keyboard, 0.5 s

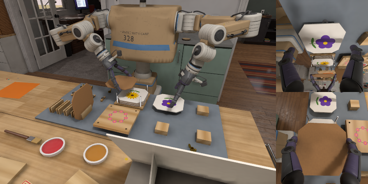R -67 372 744, 61 77 -19, -30 0 -95, 126, tips 0 -77 145, 0 77 145. L 170 408 667, -37 92 12, -30 0 -95, 126, tips 0 86 140, 0 -85 140. Base. Camera 482, 0 50 87, 100 0 0

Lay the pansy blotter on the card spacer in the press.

R> d36 f9 s11 x4 L> a11 f27 w2 thumb 0 -7 5 index 0 6 5
